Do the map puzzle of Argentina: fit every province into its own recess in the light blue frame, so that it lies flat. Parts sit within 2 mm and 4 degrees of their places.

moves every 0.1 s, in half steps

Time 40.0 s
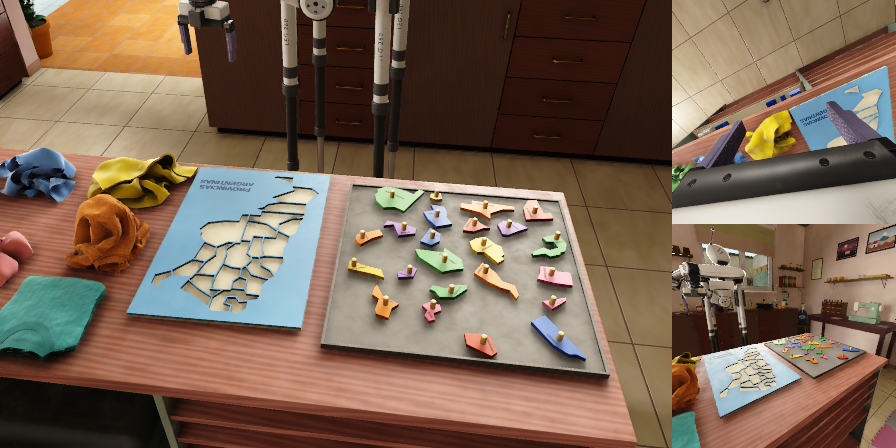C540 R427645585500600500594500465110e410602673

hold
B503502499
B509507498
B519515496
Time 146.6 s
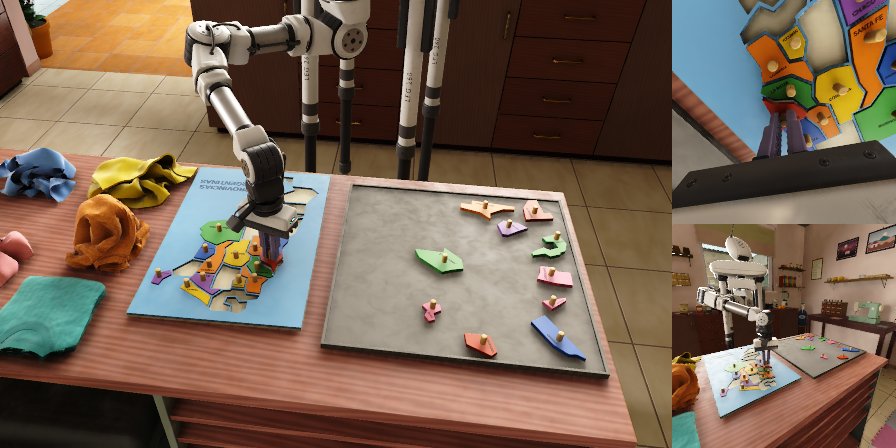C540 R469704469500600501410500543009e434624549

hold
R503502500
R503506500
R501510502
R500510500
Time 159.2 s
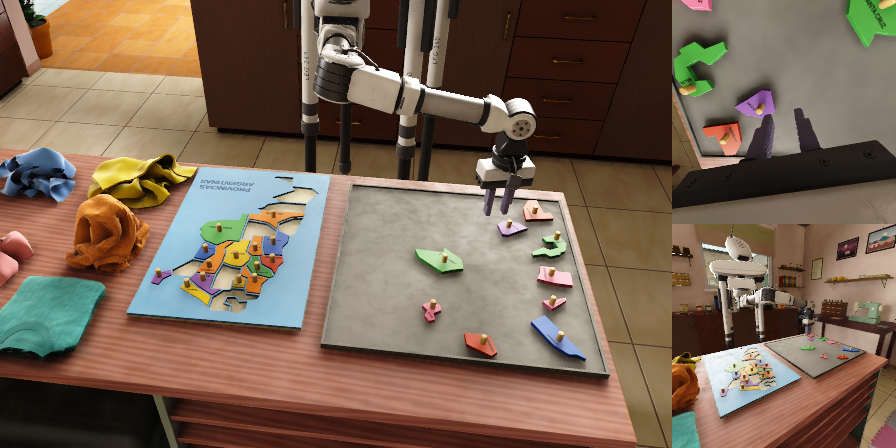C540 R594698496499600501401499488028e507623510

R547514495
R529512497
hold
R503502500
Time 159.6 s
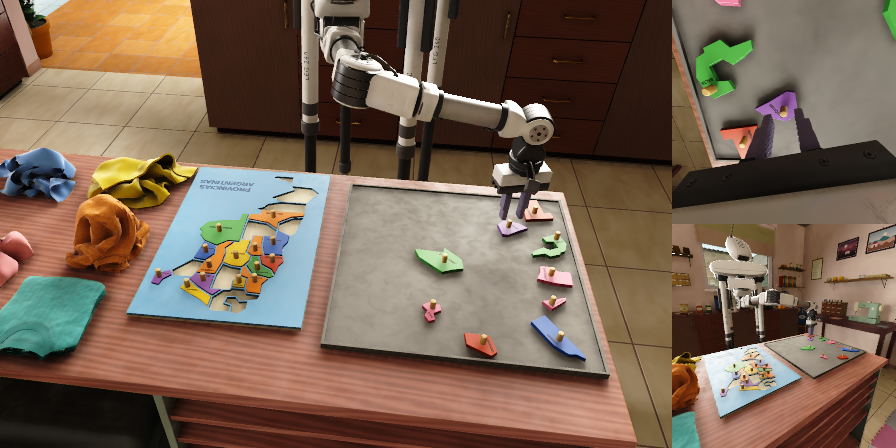C540 R601700496499600500401499487028e514625510

R500500500
hold
R500502500
R500512500
R500524500
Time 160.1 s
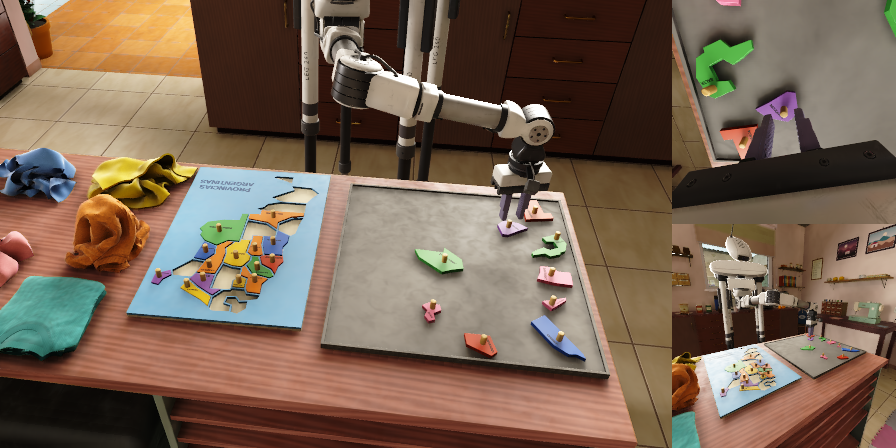C540 R601701496499600500401499487028e514625510

R500528500
R500526500500500500472
R500516500
R500508500
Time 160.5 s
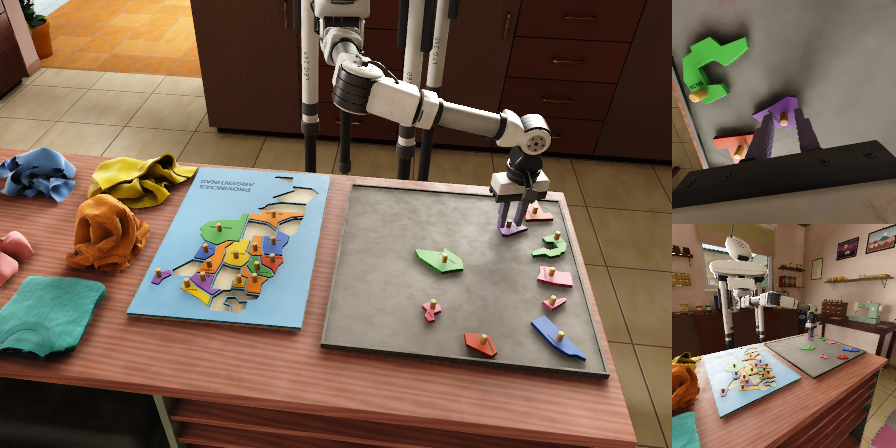C540 R601706496499600500401499487028e514628509

hold
hold
hold
hold
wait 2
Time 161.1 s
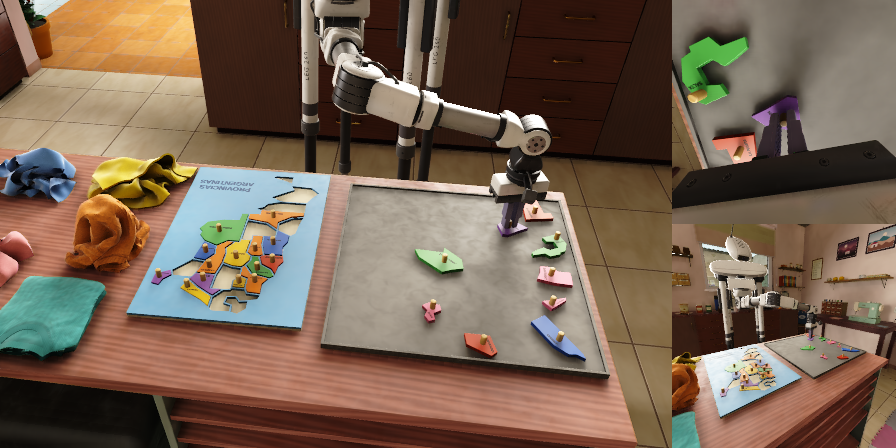C540 R601706496499600500401499487009e514628509

R492478499500498500500
R479456499500496500500
R453448500500492500500
R429458502502486499500e424480503
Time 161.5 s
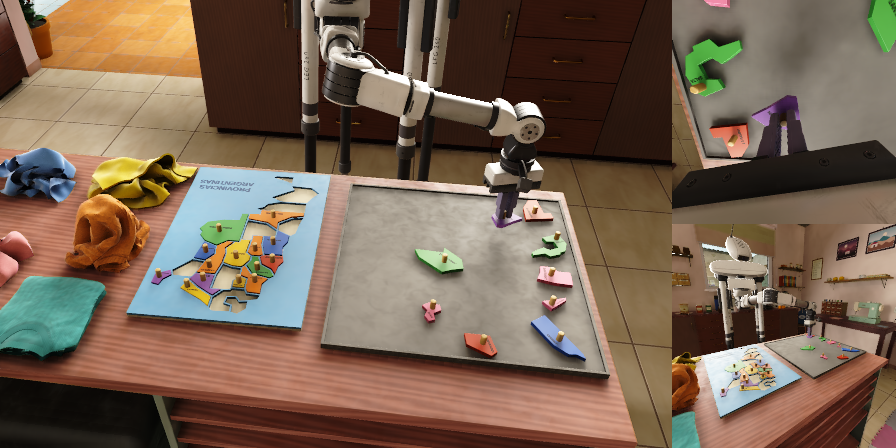C540 R597700496499600500401499484009e509624510

R400474502500480500500
R380490503500476500500
R369498502501474502500
R368500503501474502500
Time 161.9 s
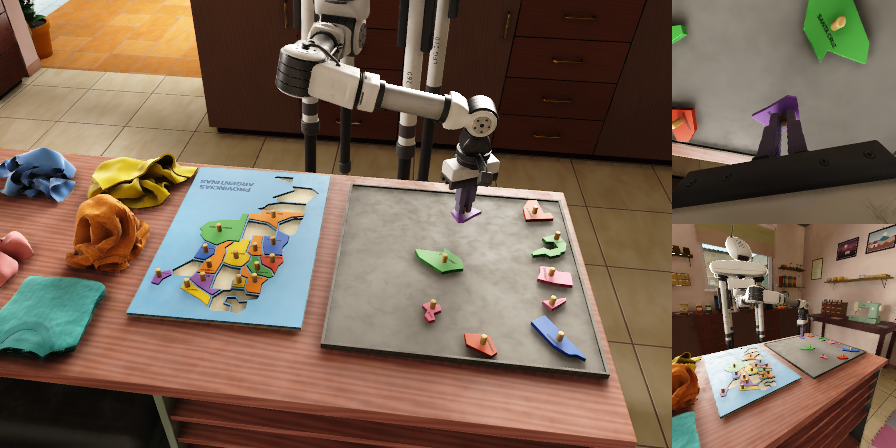C540 R570696496500600500406500466009e486621513

R368500503501474502500
R369500502501474502500
R369500502501474502500
R369500502500476500500
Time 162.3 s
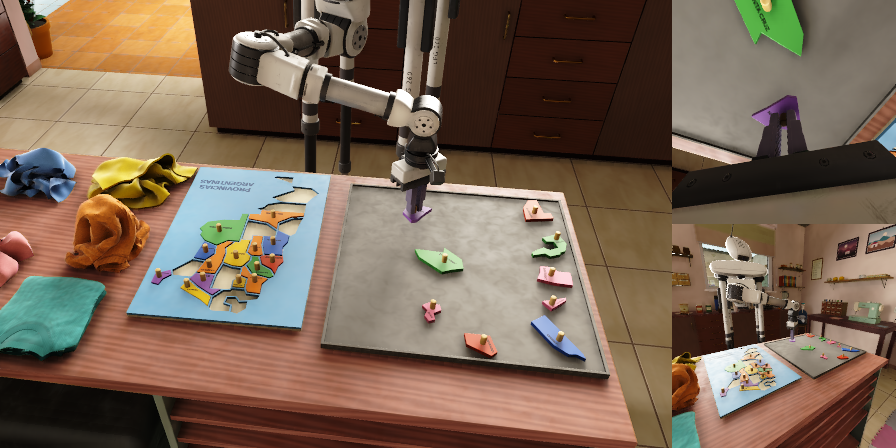C540 R543696497500600500414500449009e462619523

R369500502500476500500
R369500502501474502500
R369500502501474502500
R369500502500474500500
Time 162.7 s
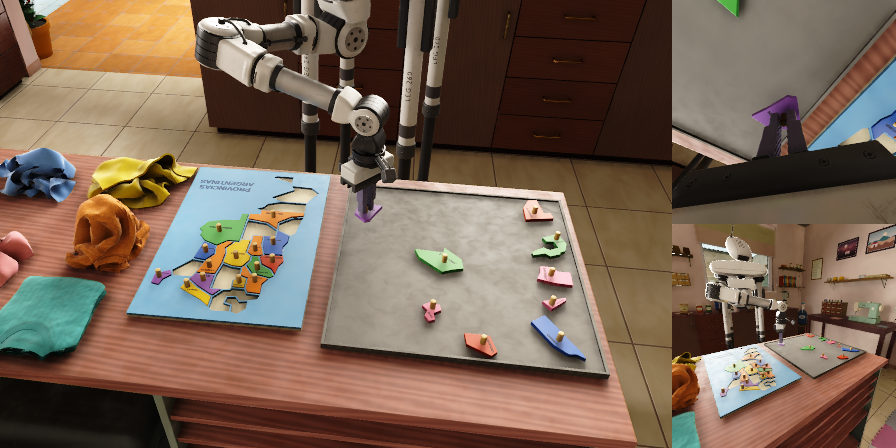C540 R516696497500600500424500435009e442618540

R369500502500474500500e427508594
R370502503501474502500
R378506503501476502500
R389514501500478500500
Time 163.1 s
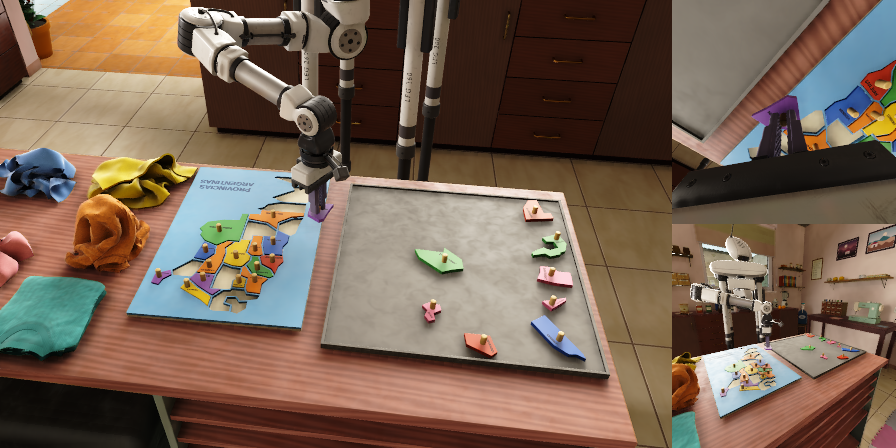C540 R490697498500600501437501423009e429620559

R409528500500482500500
R429538502500486500500
R453534500498490501500
R472524500498494501500
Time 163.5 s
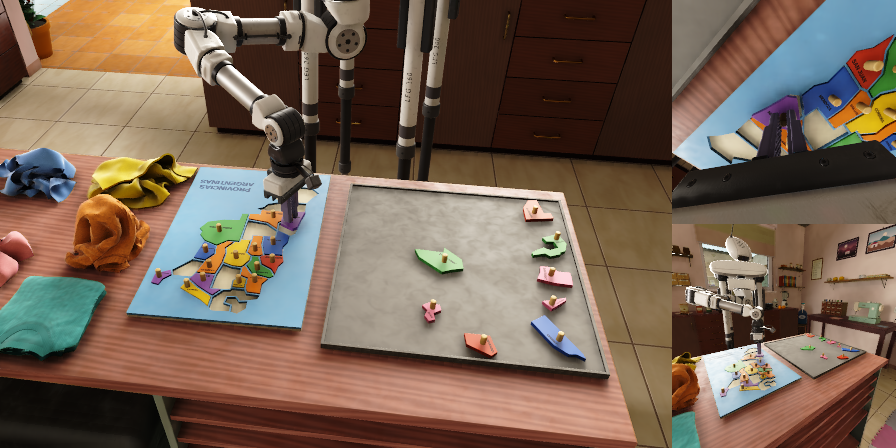C540 R477703499500600500444500417009e424623568

R487512500
hold
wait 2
R502502499
R502506499
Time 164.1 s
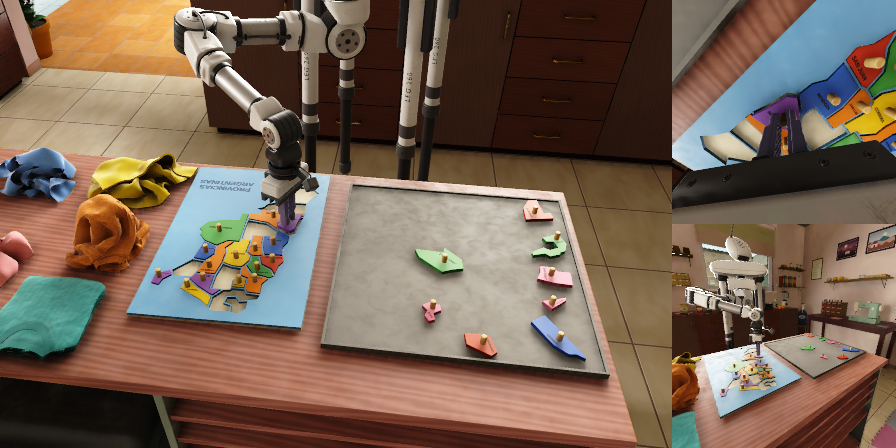C540 R476705499500600500445500417009e424624569

R500510500
R500510500
hold
hold
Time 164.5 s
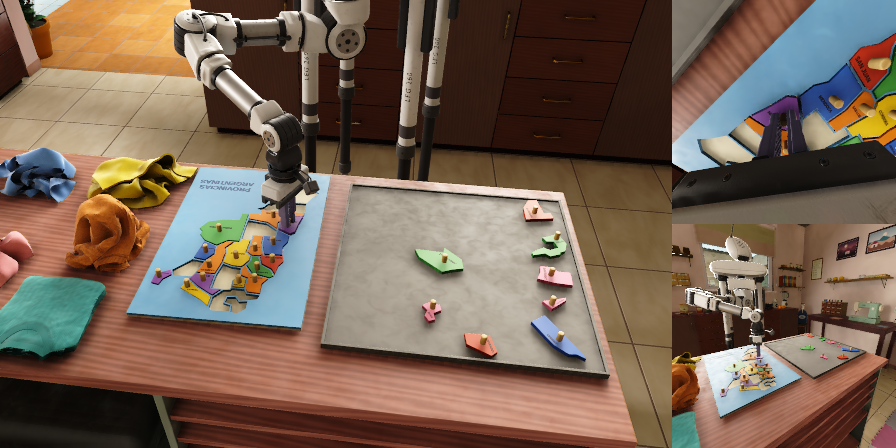C540 R476706499500600500445500417009e424625569

hold
R500504500
R500506500500498500519
R500506500
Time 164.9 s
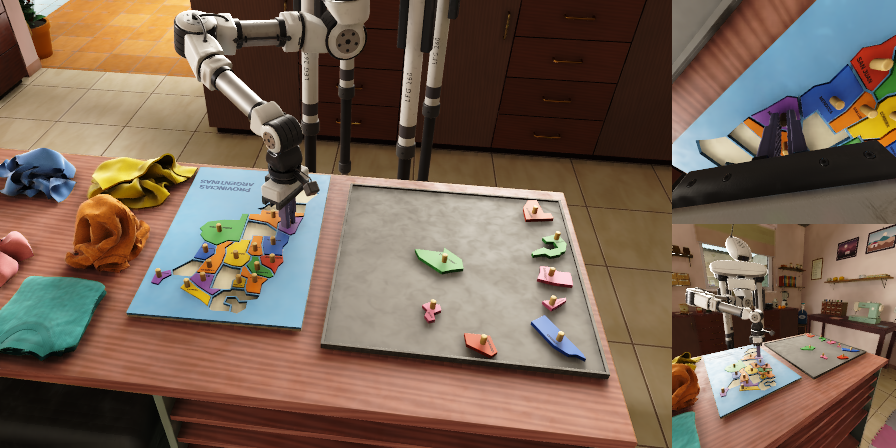C540 R476707498500600500445500416009e424625569

hold
hold
hold
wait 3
R503478500
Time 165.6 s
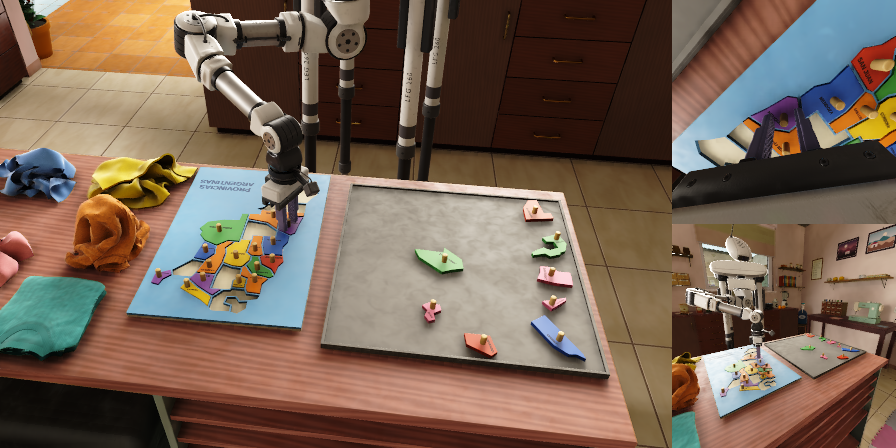C540 R476707499500600500445500416028e424626569

R511456501
R531450503
R556460505
R586476507
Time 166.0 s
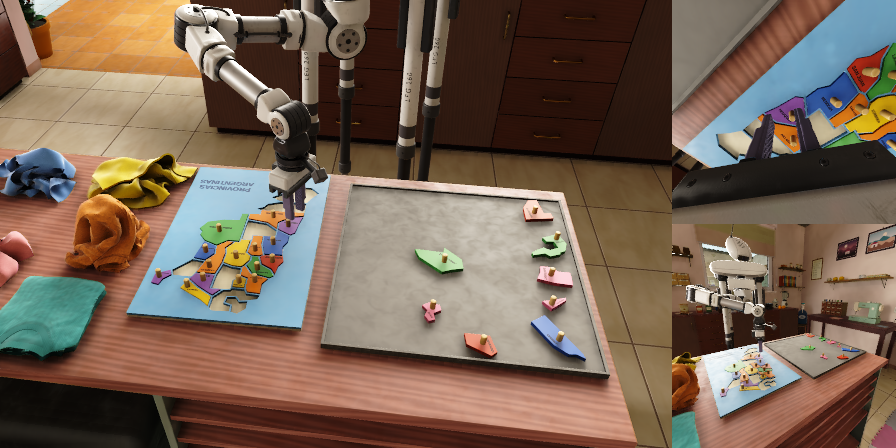C540 R480700499500600500445500416028e425621567

R607490507
R621498509
R625500510
R627500509
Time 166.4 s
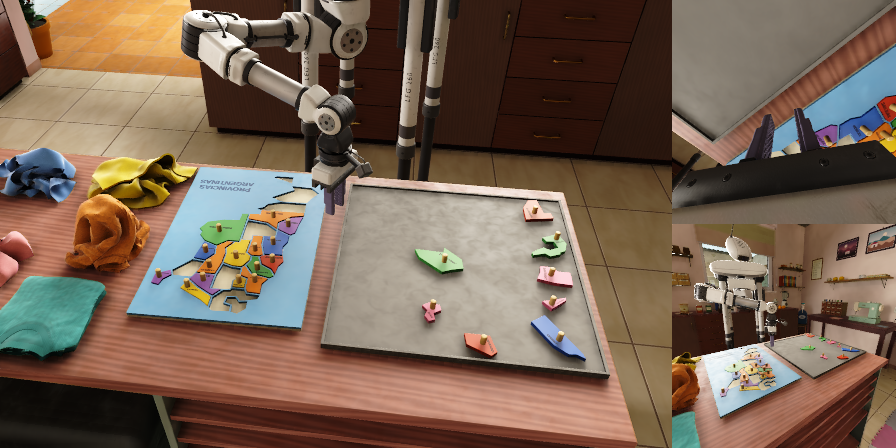C540 R503697500500600500445500416028e434619551

R627500509
R627500509
R625500510
R625500510
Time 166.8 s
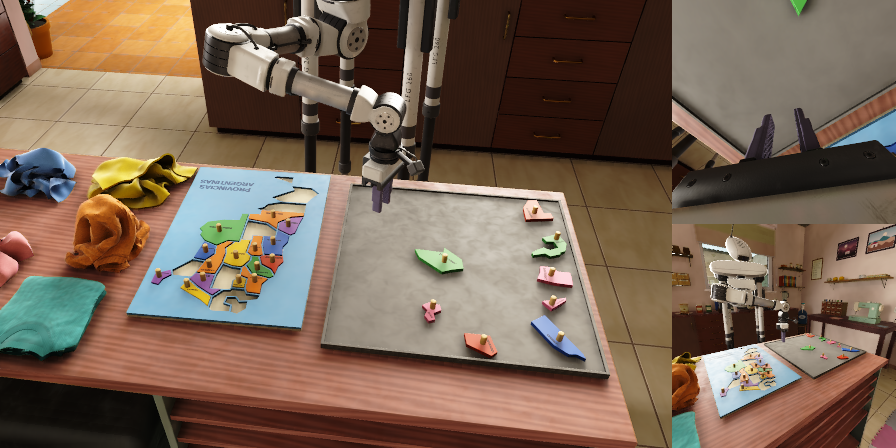C540 R532697502499600500445500416028e449620533

R627500509e597514425
R627500509
R627500509
R625500510500500500500
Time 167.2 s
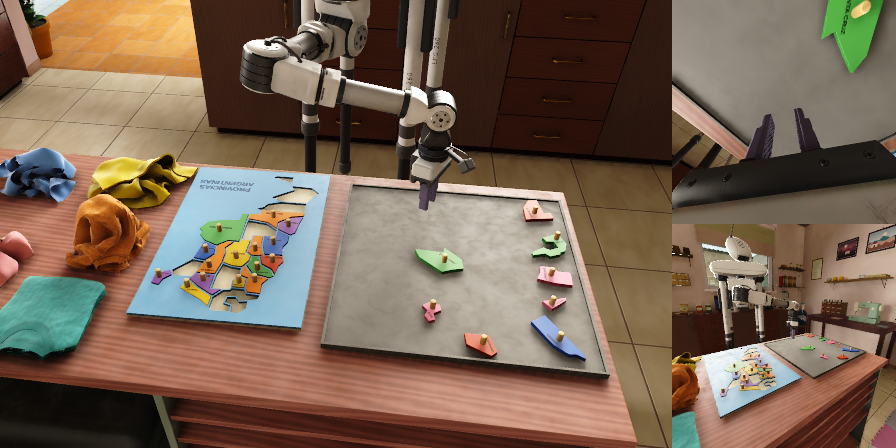C540 R555697504499600500445500416028e471622518

R625500510
R627500509
R627500509
R627500509
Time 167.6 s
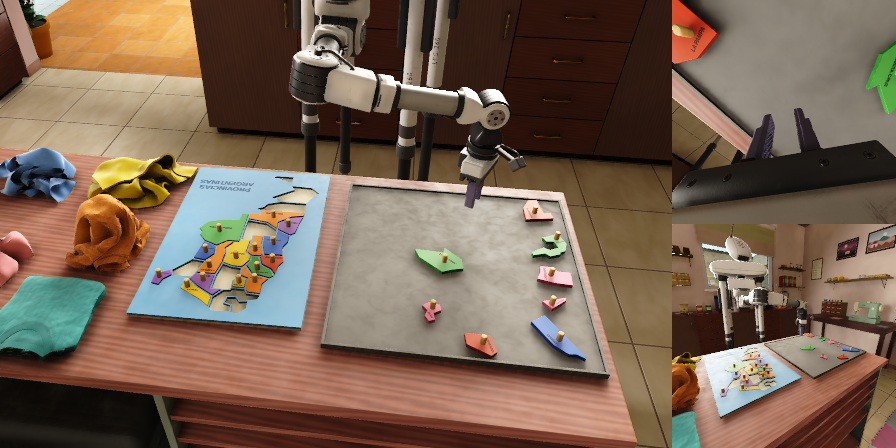C540 R584697506499600500445500416028e496624511

R624500509
R617500507
R606500506
R588506505
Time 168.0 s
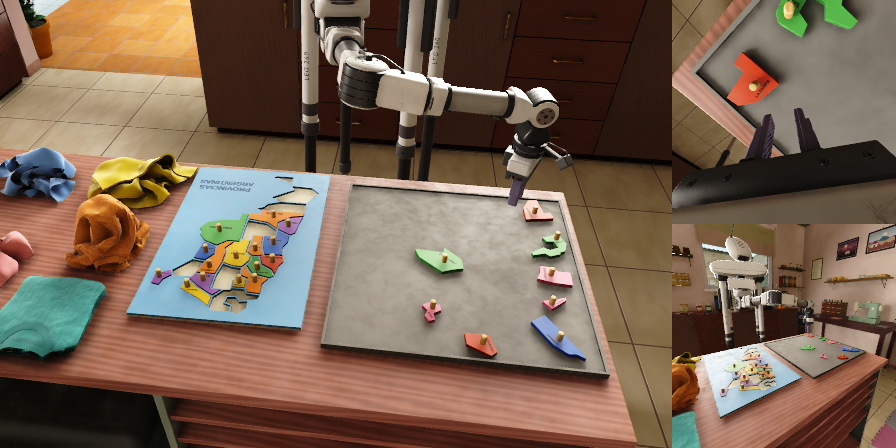C540 R608698508499600501445500416028e520626510

R568512504
R545514501
R527512501
R511506501
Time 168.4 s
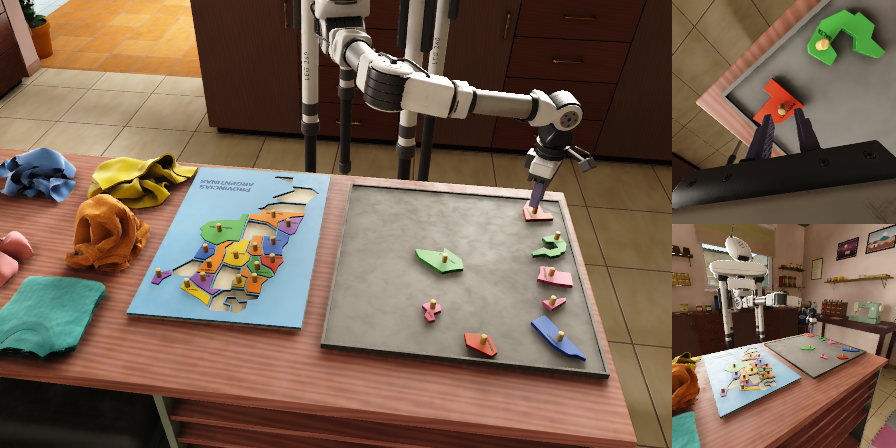C540 R619700508499600500445500416028e530628512

hold
hold
R499514498
R499526498
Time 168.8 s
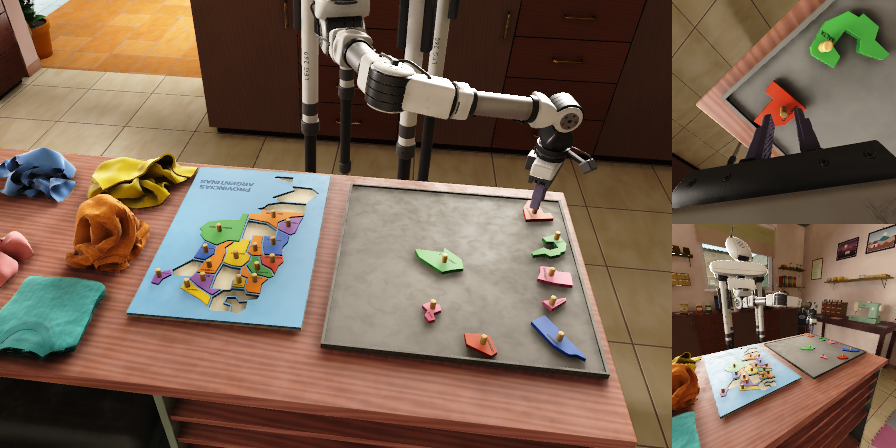C540 R619702508499600500445500416028e531629512

R500530500
R500524500500500500472
R500516500
R500508500
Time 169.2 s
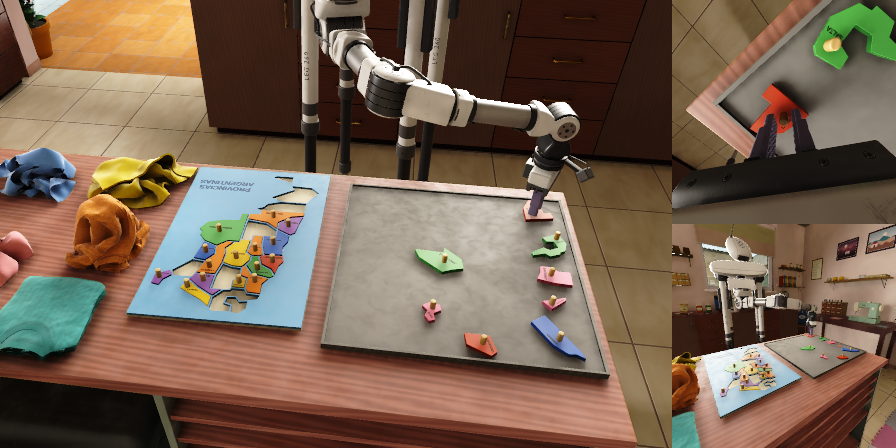C540 R619706508499600500445500416021e531631512

hold
R500502500
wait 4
R492480499500502500500
R480458498500506500500
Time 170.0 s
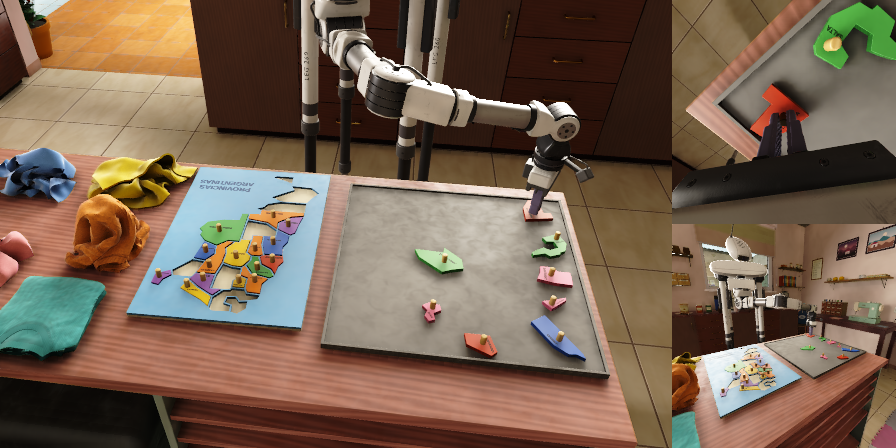C540 R619705508499600500445500417009e530631512

R455448496500514500500
R427456496502522499500
R397474492502532499500
R379488491501538502500
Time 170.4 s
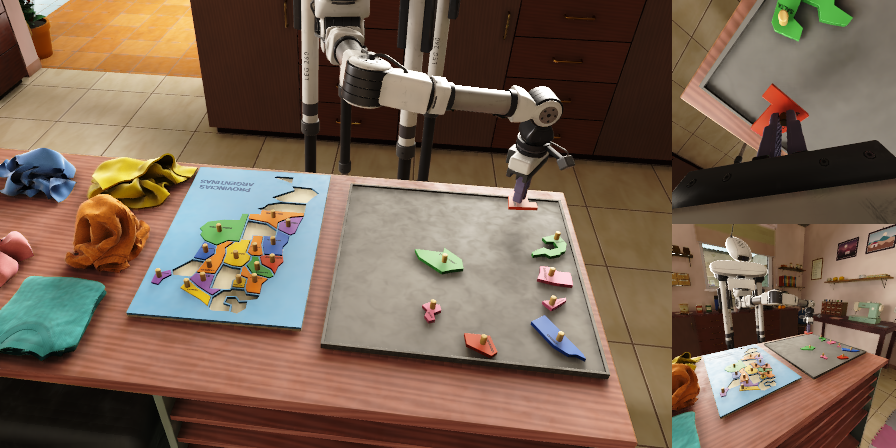C540 R605697507500600500433500426009e516625510

R370496491501540502500
R369500492501540502500
R369500492501540502500
R369500492501540502500e376490530
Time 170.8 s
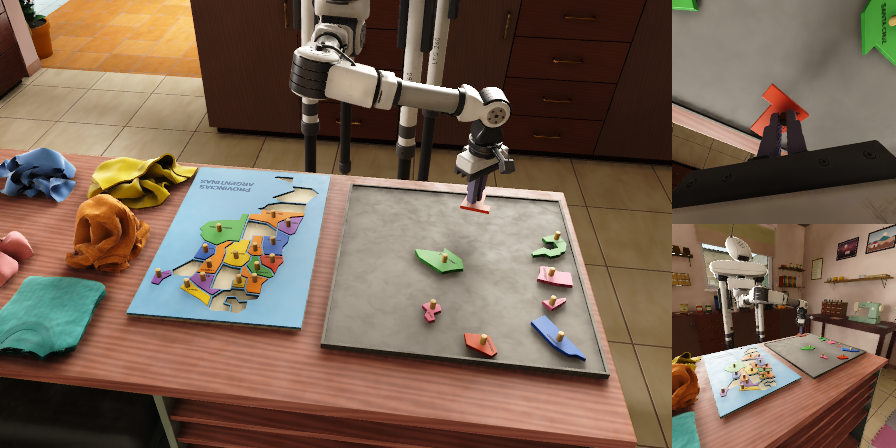C540 R578696506500600500415500448009e490621512

R369500489501540502500e376496538
R369502489500540500500e379492548
R369502489500540500500
R369500492501540502500
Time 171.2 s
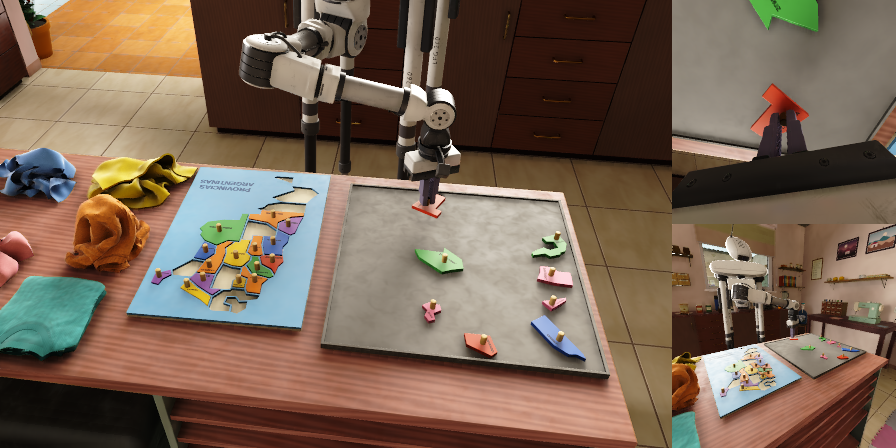C540 R552696504500600500403500474009e465619522

R369500492501542502500
R369500489501542502500
R369500489500540500500
R370500491500540500500
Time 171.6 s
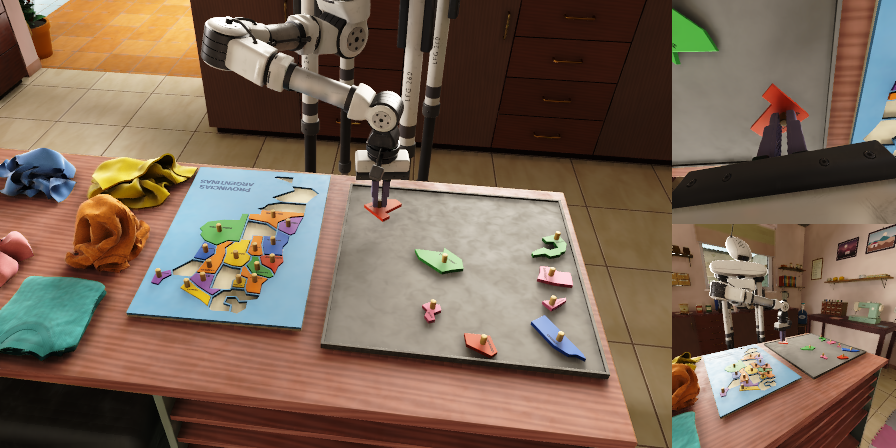C540 R524696502500600501400500503009e444617538

R370500491500540500500
R369500489501540502500
R369500489500540503500
R369500489500540503500
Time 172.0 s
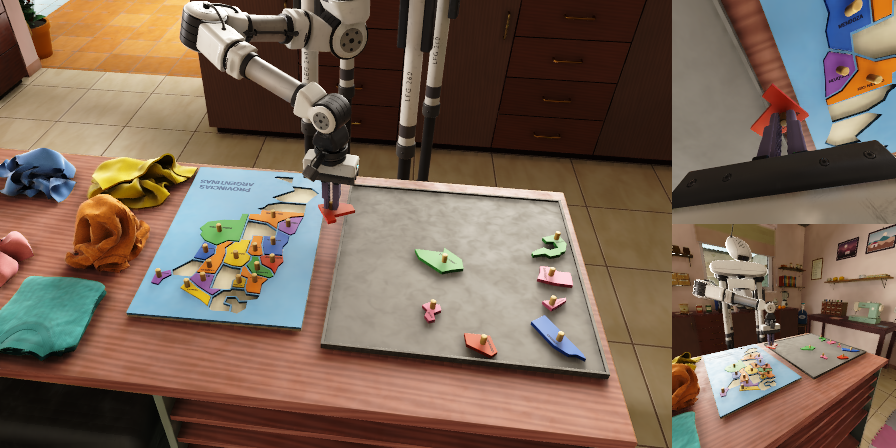C540 R501696500501600501404500528009e431615557

R370500491500540500500
R373500491500540500500
R384506492500536500500e478510558
R399512490501530502500e482514544
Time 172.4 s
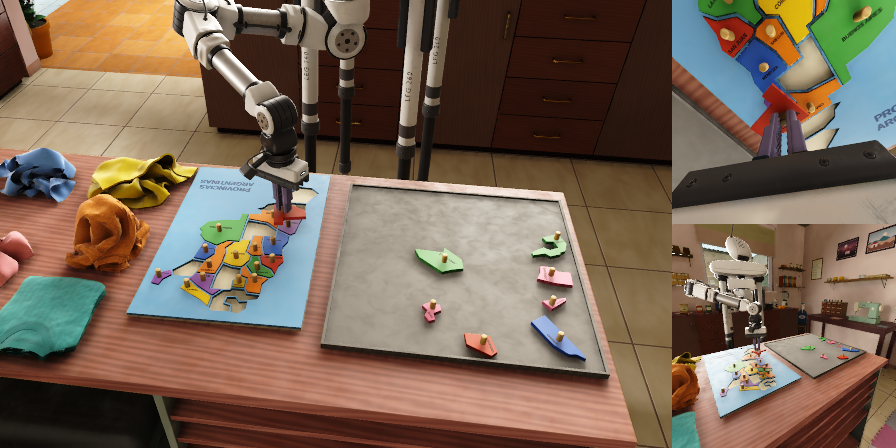C540 R472697499501600501417500556009e425615572

R421526493500524500500
R441536494498518501500
R463534497498512501500
R480524498
